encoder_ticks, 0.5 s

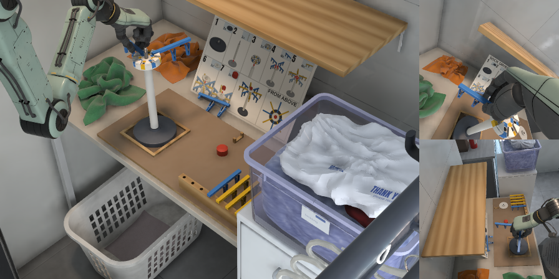R joints -47 6 118 -21 -89 30, 464 333 314, 5 4 -100, 98 20 5, 6, tips 20 44 148, 31 69 150, 8 68 149, -13 52 67. Torso joints 841. Camera 22 -1264 1437, 28 68 -68, 91 -41 -3
1510,2114,3395,1811,1032,2386,6,20,44,148,31,69,150,8,68,149,-13,52,67,841

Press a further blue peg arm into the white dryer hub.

1547,2089,3441,1913,1044,2249,0,23,72,137,28,54,144,7,53,142,-13,51,68,841
